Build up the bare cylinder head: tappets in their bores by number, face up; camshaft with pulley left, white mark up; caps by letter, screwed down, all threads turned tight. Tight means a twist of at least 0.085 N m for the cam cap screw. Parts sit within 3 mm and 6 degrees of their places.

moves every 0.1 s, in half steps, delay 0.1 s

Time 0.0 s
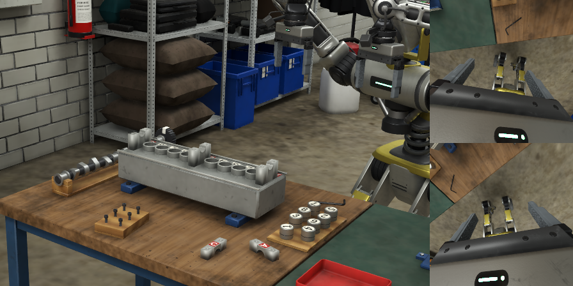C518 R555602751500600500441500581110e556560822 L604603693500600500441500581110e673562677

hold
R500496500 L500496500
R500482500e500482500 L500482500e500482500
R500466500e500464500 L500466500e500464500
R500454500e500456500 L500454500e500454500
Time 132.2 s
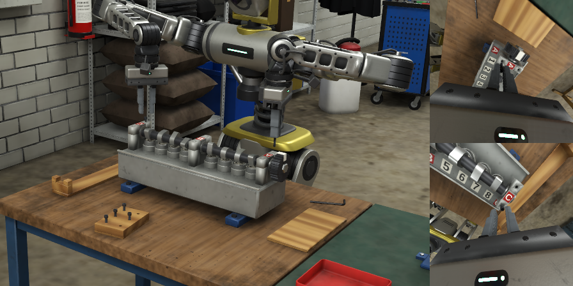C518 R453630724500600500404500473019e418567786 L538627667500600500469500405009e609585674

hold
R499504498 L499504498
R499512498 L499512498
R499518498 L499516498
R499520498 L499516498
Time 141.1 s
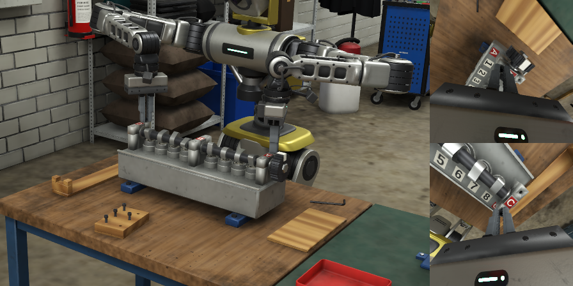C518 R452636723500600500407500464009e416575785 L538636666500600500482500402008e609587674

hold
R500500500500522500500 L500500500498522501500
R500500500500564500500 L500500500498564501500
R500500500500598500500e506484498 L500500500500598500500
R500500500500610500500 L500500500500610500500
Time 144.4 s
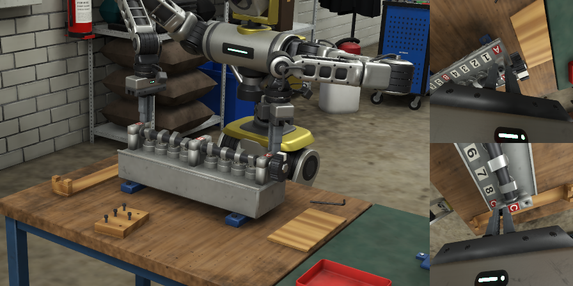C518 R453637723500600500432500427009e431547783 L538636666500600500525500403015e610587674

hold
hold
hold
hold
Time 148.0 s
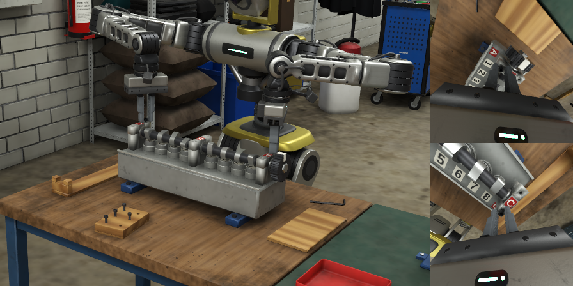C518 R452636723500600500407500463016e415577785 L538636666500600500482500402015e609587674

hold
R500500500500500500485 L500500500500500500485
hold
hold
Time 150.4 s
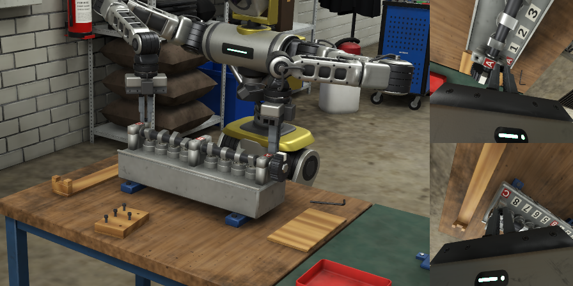C518 R452637724500600500600500509009e420564785 L538636666500600500547500588009e609588674

R499498498498614501500 L502500499499612498500e501492502
R499498498500614500500 L502500499499612498500
R499498498501612502500e514472498 L502500499500612500500
R499498498501612502500 L502500499500612500500
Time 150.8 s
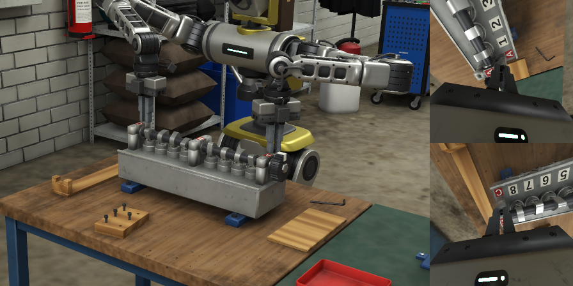C518 R452637724500600500573500431009e422560785 L538636667500600500597500525009e609587674

R499498498501612502500 L502498499500612500500
R499498498498612501500 L502498499500612500500
R499498498498612501500e520470496 L502498499498612501500
R499498498501612502500 L502498499498614501500
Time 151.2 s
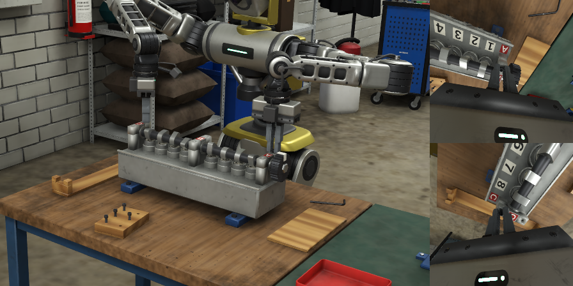C518 R453637723500600500498500400009e425555784 L538636667500600500584500445009e609588674

R499498498501612502500 L502498499500614500500
R499498498500592500510 L502498499500592500510
R499498498500548500506 L500498500500548500506
R498498501501514502500 L500500500
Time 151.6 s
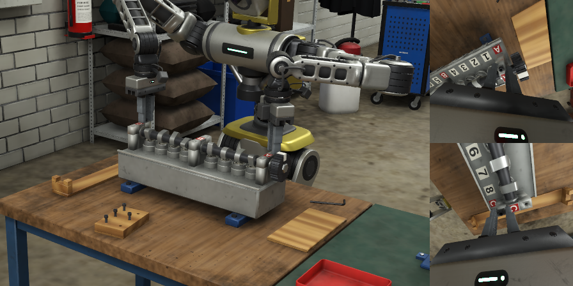C518 R452636723500600500432500426015e429548783 L538636666500600500525500403017e609588674

hold
R501502502500478500500 L500500500500478500500
R501502502500434500500 L500500500500434500500
R500500500500402500500 L500500500500402500500
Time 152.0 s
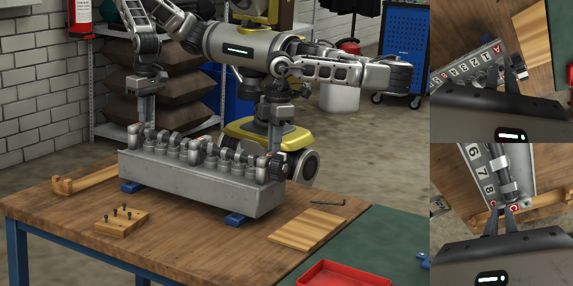C518 R452636723500600500441500419015e429549783 L538636666500600500536500407015e609588674

R500500500500390500500 L500500500500390500500e498496501
R500500500500388500500 L500500500500388500500
R500500500500388500500e485522504 L500500500500386500500
R500500500500388500500 L500500500500386500500
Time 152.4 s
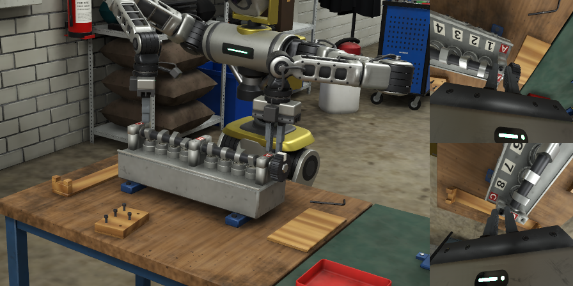C518 R452636723500600500518500402015e425555784 L538636666500600500593500463015e609588674

R500500500502386499500 L500498500500388500500
R500500500500386500500 L500500500500388500500e498494501
R500500500500388500500 L500500500500388500500
R500500500500388500500e490520501 L500500500500388500500
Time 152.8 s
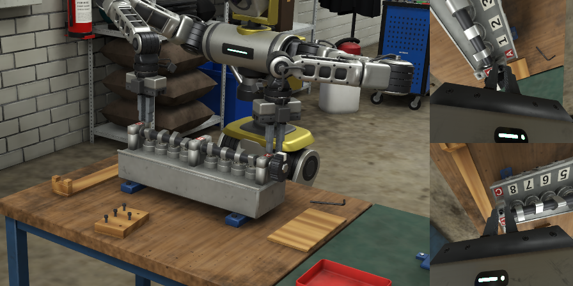C518 R452636723500600500586500448015e422560785 L538636666500600500590500544015e609588674

R500500500500388500500 L500500500500388500500
R500500500500388500500 L500500500500388500500
R500502500502388499500e493516501 L500500500500388500500
R500500500502388499500 L500500500500388500500
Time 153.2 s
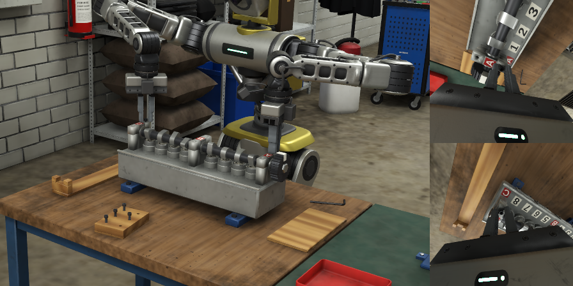C518 R452636723500600500596500528015e419564785 L538636666500600500528500596015e609588674

R500500500500388500500 L500500500501388502500
R500500500499388498500 L500500500501388502500
R500500500500388500500e496514501 L500500500500386500500e500494497
R500500500500388500500 L500500500500386500500
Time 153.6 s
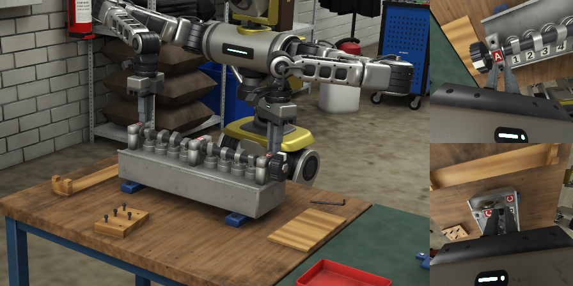C518 R452636723500600500543500590015e418568785 L538636666500600500448500585015e610588674

R500500500500386500500 L500500500500388500500
R500500500500386500500e496512498 L500500500500388500500
R500500500500388500500 L500500500500388500500
R500500500500388500500 L500500500501388502500
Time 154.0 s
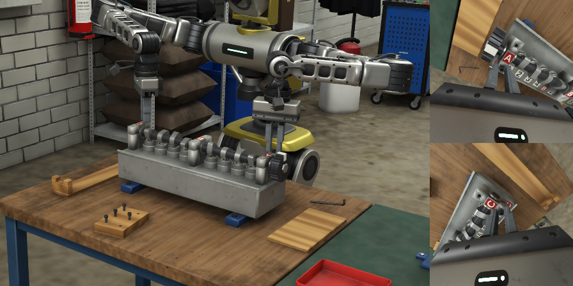C518 R452636723500600500453500588015e417572785 L538636666500600500400500508015e609587674

R500500500502388499500 L500500500501388502500
R500500500502388499500e499510498 L500500500500388500500
R500500500500388500500 L500500500500388500500
R500500500500388500500 L500500500500388500500e498492501
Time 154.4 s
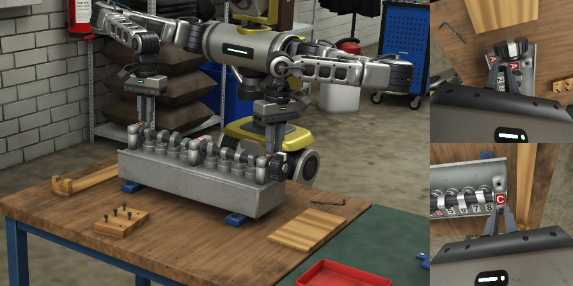C518 R452636723500600500403500524015e416575785 L538636666500600500427500432015e609588674

R500500500500388500500 L500500500500386500500
R500500500500408500500 L500500500500408500500
R500500500500452500500 L500500500500452500500
R500500500500486500500
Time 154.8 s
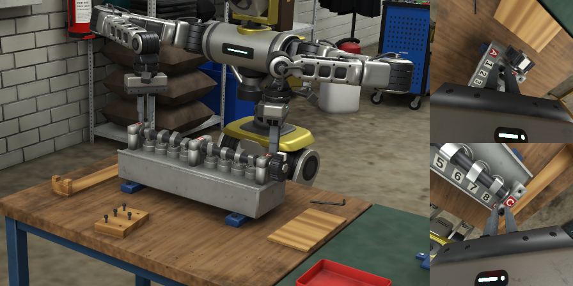C518 R452636723500600500407500464015e415577785 L538636666500600500480500402015e609587674

hold
hold
R500500500500502500485 L500500500500500500485
hold
hold
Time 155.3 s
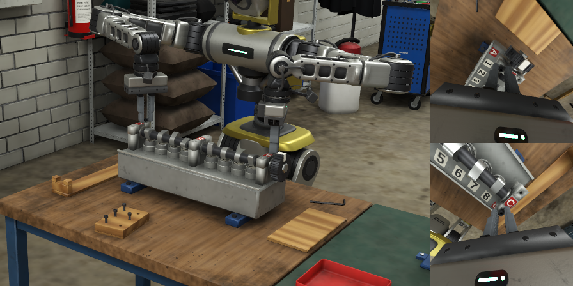C518 R452636723500600500407500462009e415577785 L538636666500600500482500402009e609587674

hold
R500500500500520500500 L500500500500522500500
R500500500500564500500e504486499 L500500500500566500500
R500500500500598500500 L500500500500598500500
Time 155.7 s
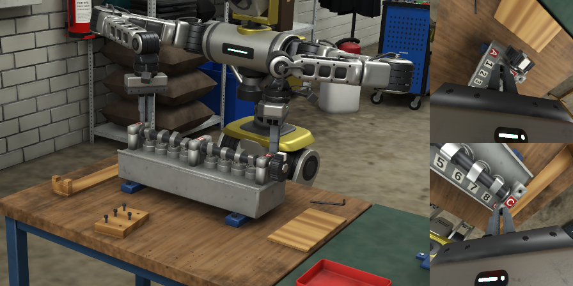C518 R452636723500600500403501474009e415577785 L538636666500600500470500405008e609587674

R500500500500610500500 L500500500500610500500
R500500500500612500500 L500500500500612500500
R500500500501612502500e504484499 L500500500500612500500
R500500500501612502500 L500500500500612500500
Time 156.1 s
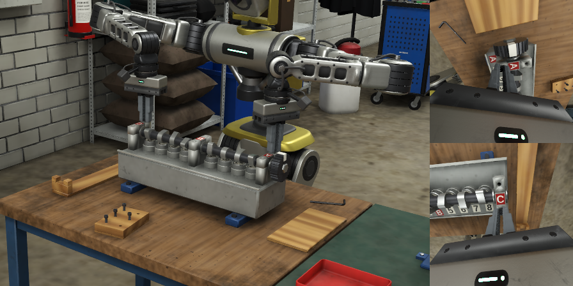C518 R452636723500600500421500561009e416574785 L538636666500600500406500466008e609588674

R500500500500612500500 L500500500500612500500e501494502
R500500500500612500500 L500500500500612500500
R500500500500614500500 L501500502500614500500
R502500499500614500500e507480499 L501500502500614500500
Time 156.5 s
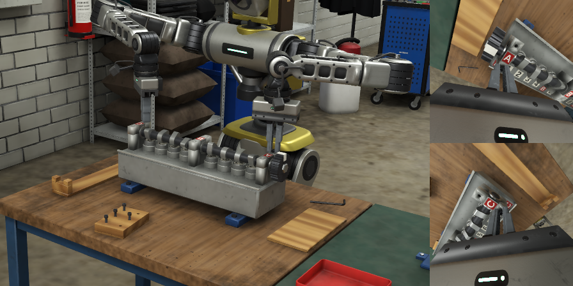C518 R452636723501600500481500598009e417572785 L538636666500600500407500537008e609587674

R502500499501612502500 L501500502500612500500
R502500499500612503500 L503500500500612500500
R500500497498612501500 L503500500500612500500
R500500497500612500500e506482500 L503500500499612498500
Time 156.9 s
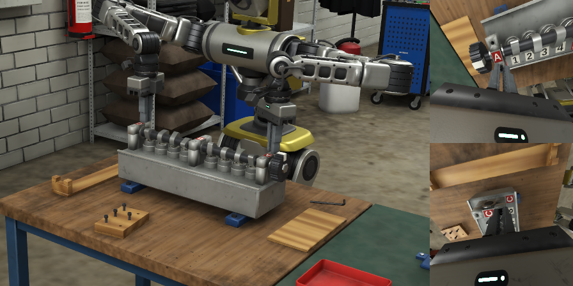C518 R452636724500600500561500580009e418568785 L537636666499600500466500594008e609588674

R500500497500612500500 L503500500499612498500
R500500497498612501500 L503500500499612498500
R500500497498612501500 L503500500500612497500e500496500
R499500498498612501500e512478498 L502500499499612498500
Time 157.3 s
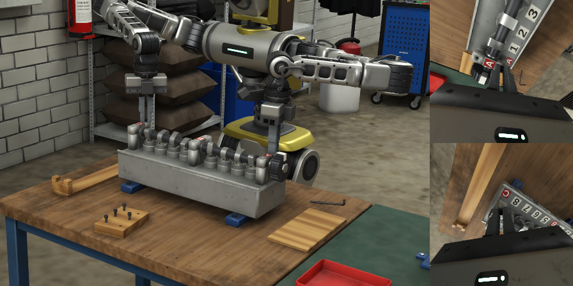C518 R452636724500600500600500498009e420564785 L537636667500600500555500583008e609588674

R499500498498614501500 L502500499499612498500
R499500498498614501500 L503500497500612500500
R499498498501612502500e515474496 L503500497500612500500
R499498498501612502500 L503500497499612498500
